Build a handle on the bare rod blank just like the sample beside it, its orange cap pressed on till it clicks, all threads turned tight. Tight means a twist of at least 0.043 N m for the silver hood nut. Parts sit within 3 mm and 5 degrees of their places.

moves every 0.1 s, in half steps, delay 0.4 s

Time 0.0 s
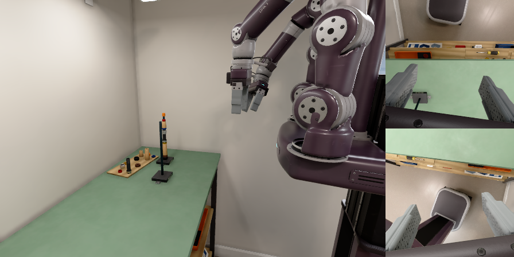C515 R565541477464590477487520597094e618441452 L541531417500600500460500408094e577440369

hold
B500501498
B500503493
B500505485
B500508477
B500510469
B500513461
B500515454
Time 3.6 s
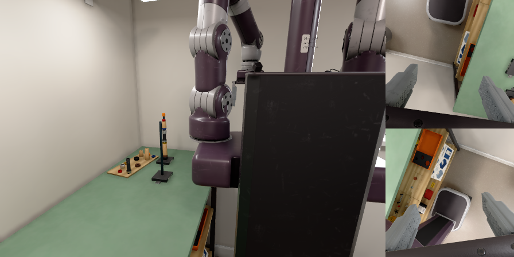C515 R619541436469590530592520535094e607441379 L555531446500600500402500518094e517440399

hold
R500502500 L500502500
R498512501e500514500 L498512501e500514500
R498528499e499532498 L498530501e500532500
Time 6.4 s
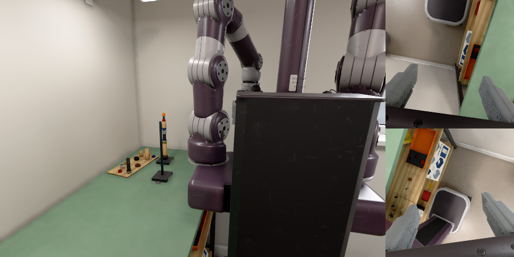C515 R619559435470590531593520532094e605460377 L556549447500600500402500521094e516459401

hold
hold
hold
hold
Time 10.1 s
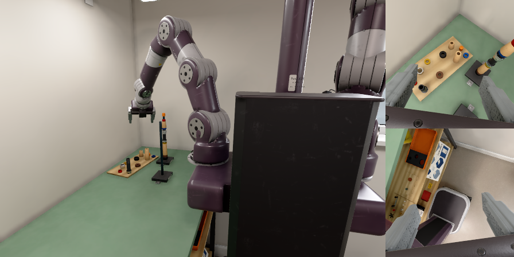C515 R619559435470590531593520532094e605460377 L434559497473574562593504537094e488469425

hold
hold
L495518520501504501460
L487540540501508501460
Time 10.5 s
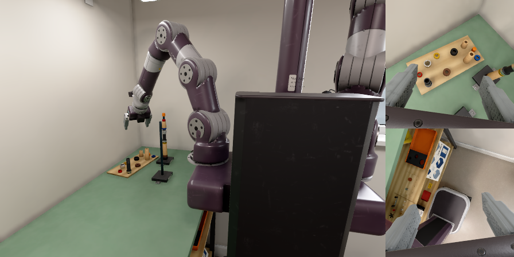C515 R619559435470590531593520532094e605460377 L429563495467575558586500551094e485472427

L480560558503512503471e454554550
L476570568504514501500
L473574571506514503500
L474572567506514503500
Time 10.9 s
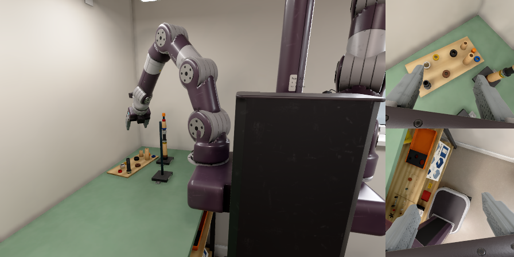C515 R619559435470590531593520532094e605460377 L429566497467574559587500549061e485473429

L479570563506514503500
L480568561506512503500
L480568558506512503500
L480566556506512503500
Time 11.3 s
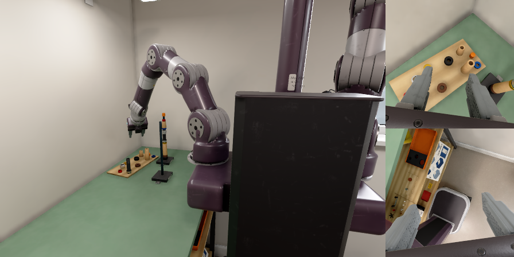C515 R619559435470590531593520532094e605459378 L423581512472572563591500540047e475487440

L481566554506512503500
L481564551506510503500
L484556546506508503500
L487542537504508501500
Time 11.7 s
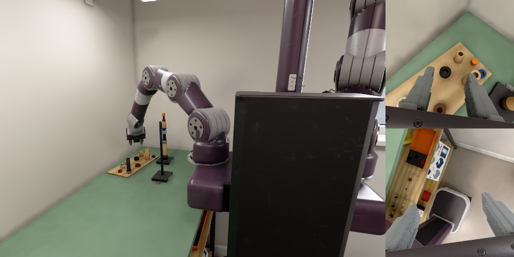C515 R619559435470590531593520532094e605459378 L418596524478570567595500532047e467504450

L492522520
hold
hold
hold
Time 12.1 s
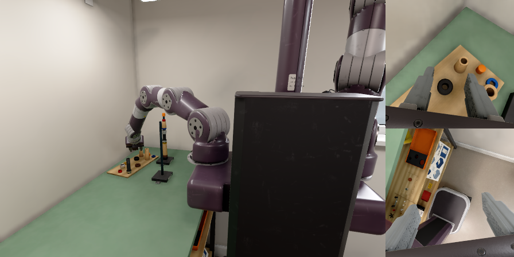C515 R619559435470590531593520532094e605459378 L415610535482568571597500525047e462522456

hold
hold
L503498497
L504496499
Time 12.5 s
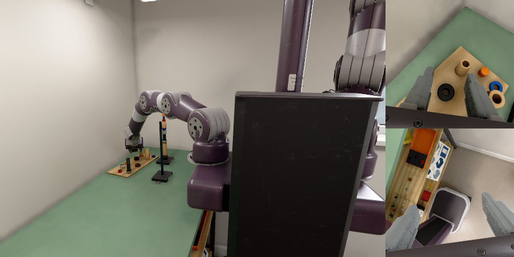C515 R619559435470590531593520532094e606459378 L414612536483568571597500523047e461528457

L504496499
hold
hold
hold
L501514496
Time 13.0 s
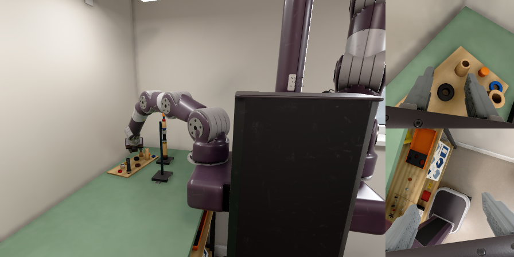C515 R619559435470590531593520532094e605459378 L414612536483568572597500523047e461528457

L501532493
L501542493
L501538496
L503530497
L501520499
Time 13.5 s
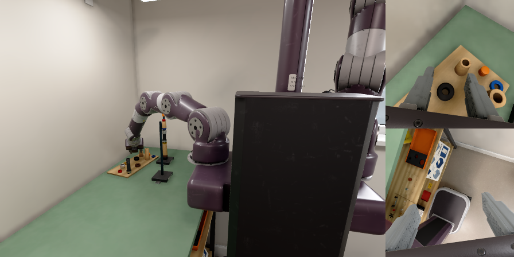C515 R619559435470590531593520532094e606459378 L414614536483568571597500523047e461529457

L501508499
hold
hold
hold
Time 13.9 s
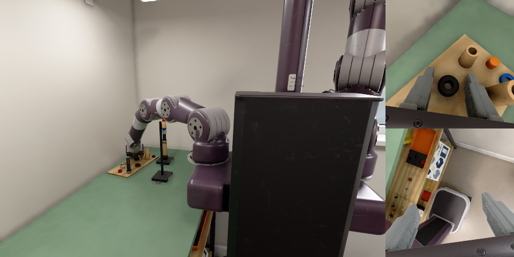C515 R619559435470590531593520532094e605459378 L414622536483568572597500523047e460536457

hold
hold
L501496499
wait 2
L501496499501500501496
hold
L501496499500500500496
hold
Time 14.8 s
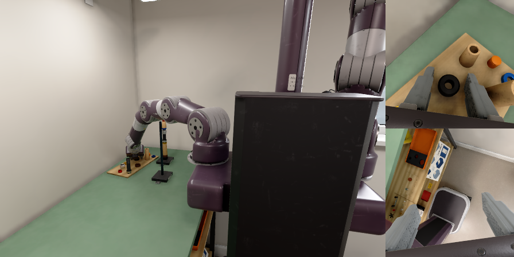C515 R619559435470590531593520532094e606459378 L414623536483568572597500523047e460537457

L503498497500500500496
hold
L501498499500500500496
hold
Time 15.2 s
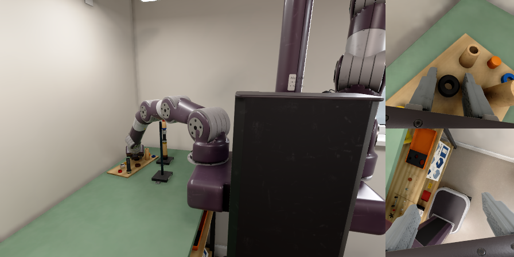C515 R619559435470590531593520532094e606459378 L414622536483567572597500523039e461537457

L500496497500500500496
hold
L503496497500500500496
hold
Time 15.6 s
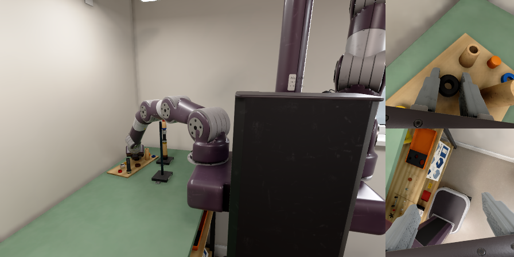C515 R619559435470590531593520532094e606459378 L414623536483568572597500523031e461537457

hold
L501498499500500500506
hold
hold
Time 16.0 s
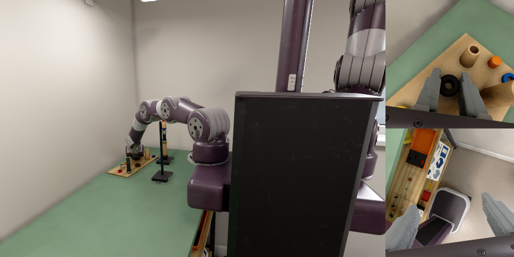C515 R619559435470590531593520532094e606459378 L414623536483568572597500523029e460537457

hold
L501468496
L504440493
L512422473500502500500
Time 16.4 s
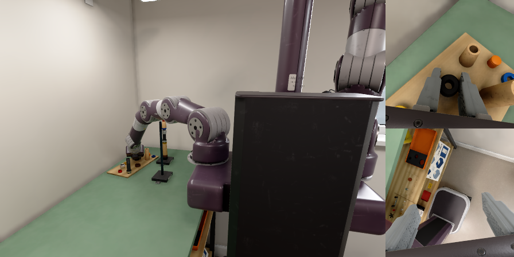C515 R619559435470590531593520532094e606459378 L414623536483568571597500523028e461537457

L520418453500506500500
L527418434500508500500
L533422426499508499500
L534424424499508499500
L535426426499510499500
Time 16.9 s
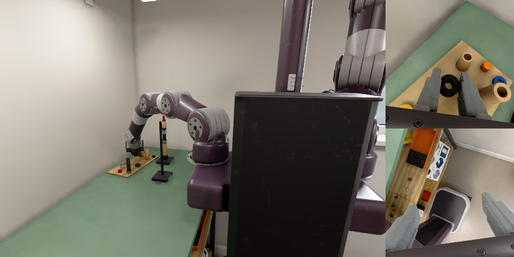C515 R619559435470590531593520532094e606459378 L415613534483567572597501523028e461527456

L537426427499510499500
L538426429499508499500
L540424430499508499500
L540424430500510497500
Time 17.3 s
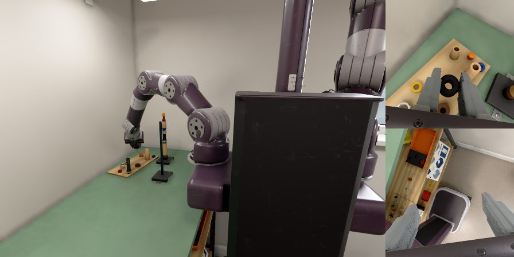C515 R619559435470590531593520532094e606459378 L420597520485567573598501519028e464506447

L542426430500510497500
L545428433499510499500
L550428434499510499500
L552430434499510499500
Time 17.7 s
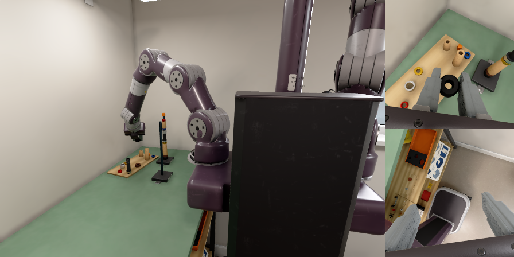C515 R619559435470590531593520532094e606459378 L428581505489567573599502513028e469489435

L560432435499510499500
L564436437499510499500
L574444441499512499500
L577454446499512499500
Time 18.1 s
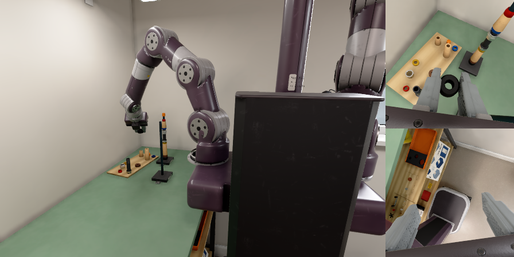C515 R619559435470590531593520532094e605459378 L437566491494567574600501507028e479475423

L570468459499510499500
L555482472499508499500
L532492487
hold
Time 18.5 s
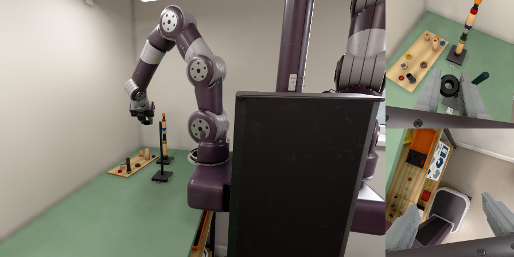C515 R619559435470590531593520532094e605459378 L450553478498567574600501501028e494465411

hold
hold
hold
hold
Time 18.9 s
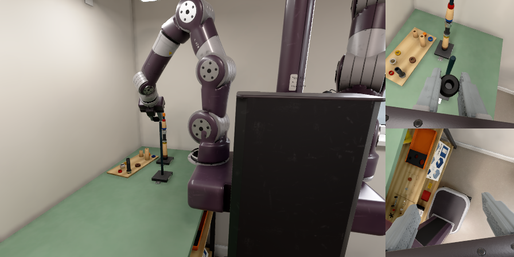C515 R619559435470590531593520532094e605459378 L461548471502568574600501496028e504462405

hold
L500500500
hold
hold
hold
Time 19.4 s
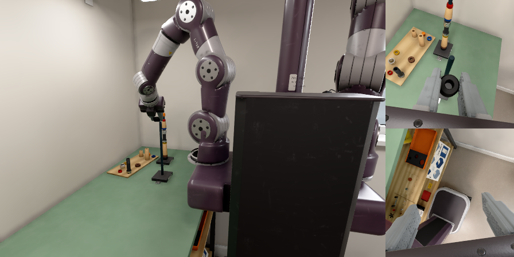C515 R619559435470590531593520532094e605459378 L461548471503568573600501495028e504462405

L505502518
L505504538
L505506547
L504506548
L505506547
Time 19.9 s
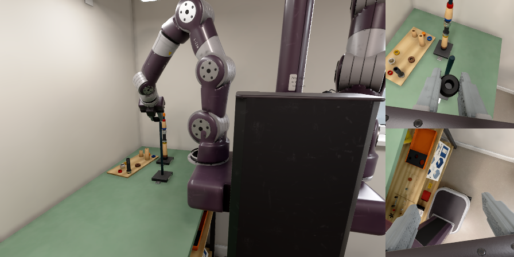C515 R619559435470590531593520532094e605459378 L461548471503568573600501495028e504462405

L504506542
L502508527
L502512510
L501512501
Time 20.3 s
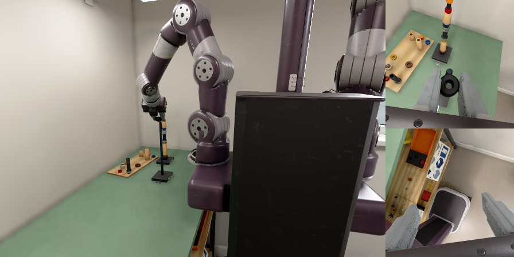C515 R619559435470590531593520532094e605459378 L462550480503568573600501495028e501463409

L501510499
hold
L501502501
hold
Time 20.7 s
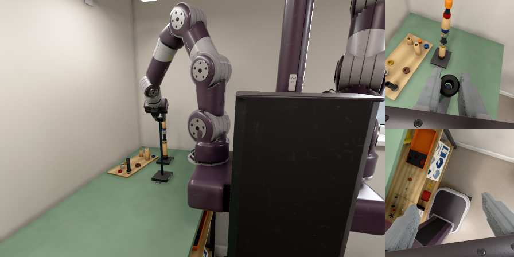C515 R619559435470590531593520532094e605459378 L462552486503568573600501495028e498464413

hold
L503528500e479508516
L503560500e462522530
L501586501501502499500e447536543
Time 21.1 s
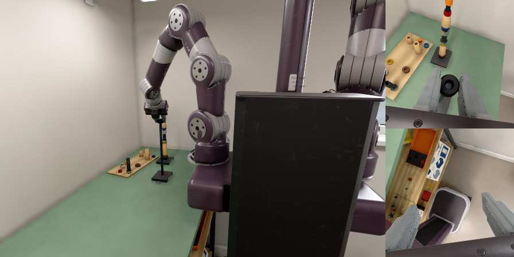C515 R619559435470590531593520532094e605459378 L462554486503568573600501496028e498465413

L501598501
L503602500
L503602497
L503602497
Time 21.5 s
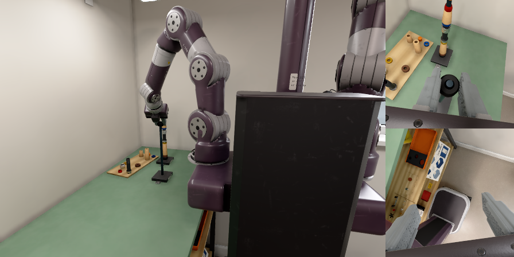C515 R619559434470590531593520532094e606459378 L462559486502568574600501496029e494467416

L503602497
L501602499
L503600497
L503598497
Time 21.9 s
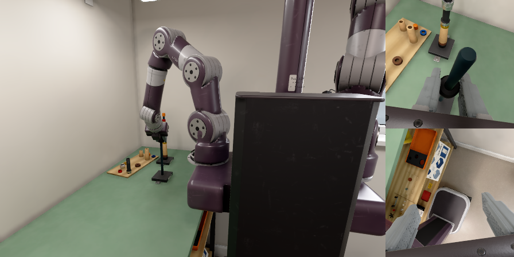C515 R619559435470590531593520532094e605460377 L462580487504567574600500494029e482479426

L503592497500498500506
L503572497
L503548497
L503528497
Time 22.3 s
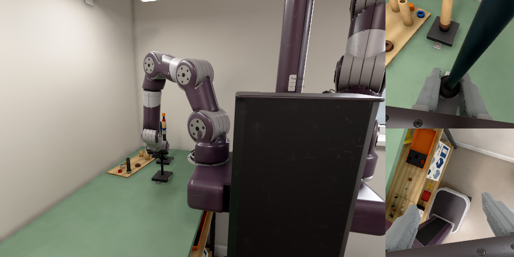C515 R619559435470590531593520532094e605460377 L462602487504567574600500494030e472496434

L503518497
L503514497
L503514497
hold
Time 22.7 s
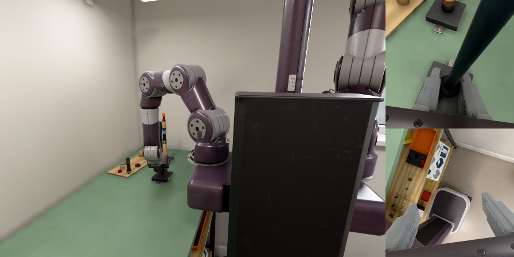C515 R619559435470590531593520532094e605460377 L462618487503567574600500495029e467510439

L503504497
hold
hold
L501502499497500500519
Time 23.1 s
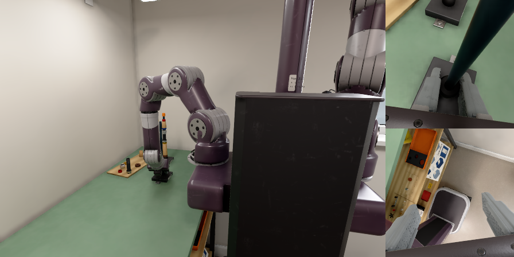C515 R619559435470590531593520532094e605460377 L462621487503567574600501495029e466514439

L501500499
L500500503
hold
hold
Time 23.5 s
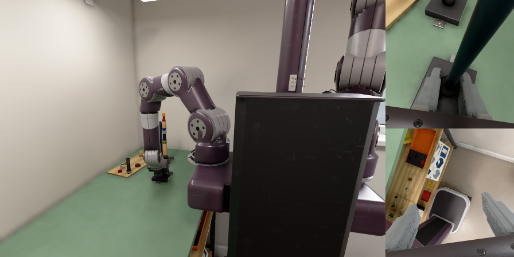C515 R619559435470590531593520532094e605460377 L462621487503567574600501495031e466514439

hold
hold
L501488476501500499489
L498478451500498500500
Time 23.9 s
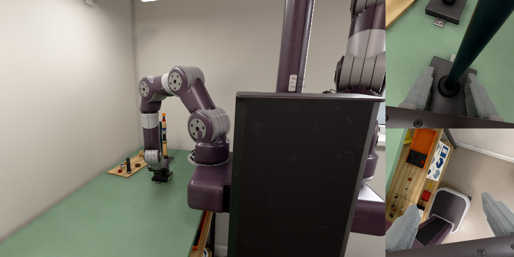C515 R619559435470590531593520532094e605460377 L462621486503568574600501495048e466514440

L487464438499494499500
L475454442499490499500
L460450461496480499500
L447450483493470499500
L432452507493466499500
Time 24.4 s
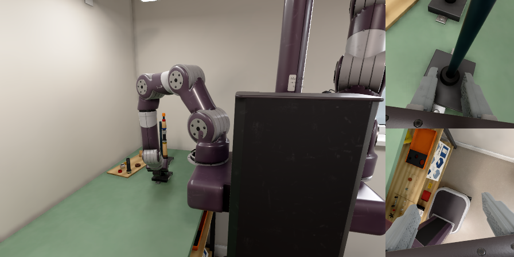C515 R619559435470590531593520532094e605460377 L461619480502568574600501497037e465511436

L421456524494468500500
L417464537494472500500
L420470543494474500500
L425476547494478500500
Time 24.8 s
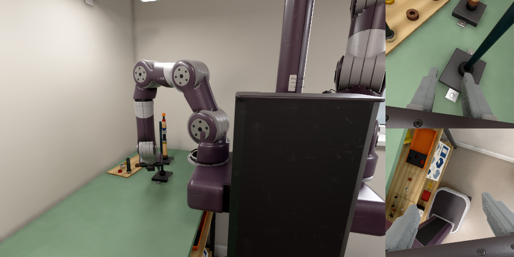C515 R619559435470590531593520532094e605460377 L452608473491570571599499513037e465501428

L426480548496480501500
L426482548496482501500
L429482545497482500500
L440482539497484500500
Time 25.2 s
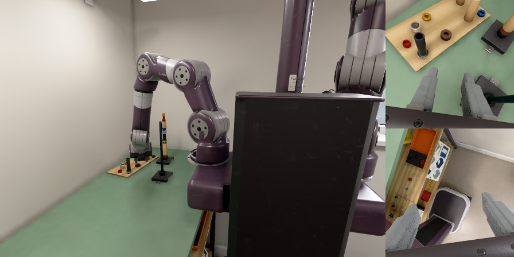C515 R619559435470590531593520532094e605460377 L435602481478573565595499532037e468495430

L454484531499488501500
L473490516499492501500
hold
L500496500
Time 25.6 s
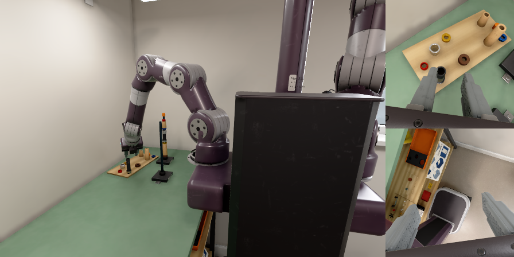C515 R619559435470590531593520532094e605460377 L420599491471575560590500544037e466496435

hold
L501500499
L503514500
L503528500
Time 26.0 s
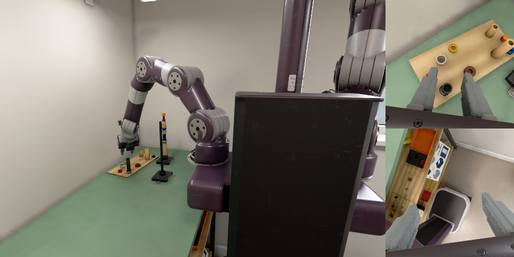C515 R619559435470590531593520532094e605460377 L415597494468575558588500548037e465497437

L503540500
L503548500
L501550499
L501550499
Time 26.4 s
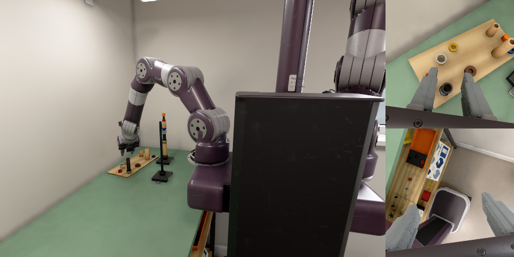C515 R619559435470590531593520532094e605460377 L415600494468575557588500548037e465498438

L503544497
L501536499
L501526499
L501518499
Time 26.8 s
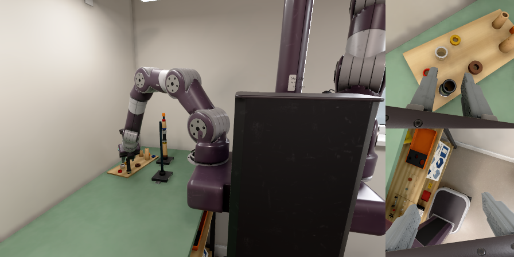C515 R619559435470590531593520532094e605460377 L415610494468575557588500548037e463506440

L501508499
hold
hold
hold
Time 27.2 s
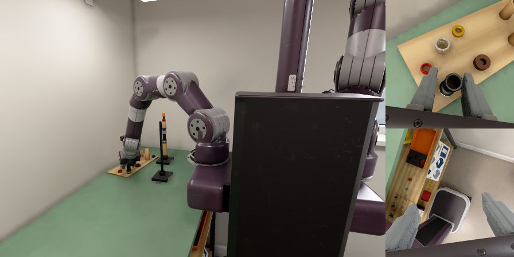C515 R619559435470590531593520532094e605460377 L415618494468575558588500548037e461513441

L503498500500500500472
hold
hold
hold
hold
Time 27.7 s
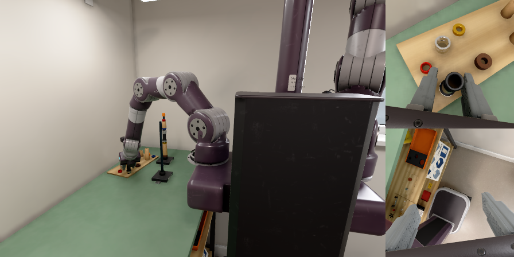C515 R619559435470590531593520532094e605460377 L415619494468575558588501548037e460514441

hold
L501474499
L503454491
L508460469500496500500
L513484440500492500500e501474473
Re500500500 L516508426500490500500e494490472
L514524428500490500500
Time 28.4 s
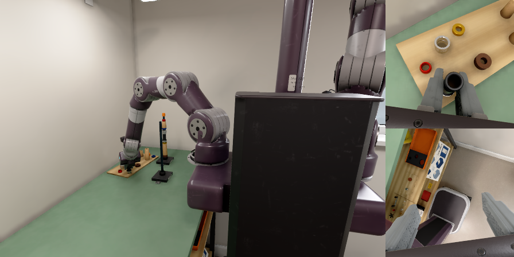C515 R619559435470590531593520532094e605460377 L415617494468575558588501548022e461513441

L512526439500492500500
L509520456500494500500
L508518474
L504516490
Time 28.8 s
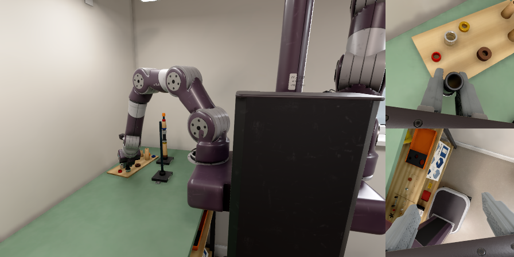C515 R619559435470590531593520532094e606459378 L417613484465575556585501552022e462507436

L501512499
L501512499
hold
hold
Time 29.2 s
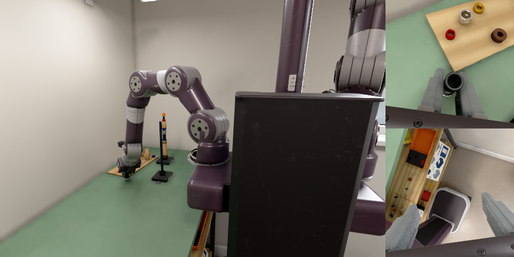C515 R619559435470590531593520532094e605460377 L419618474463575555583500556022e460509432

L503500500
hold
L503500500500500500516
L501498499
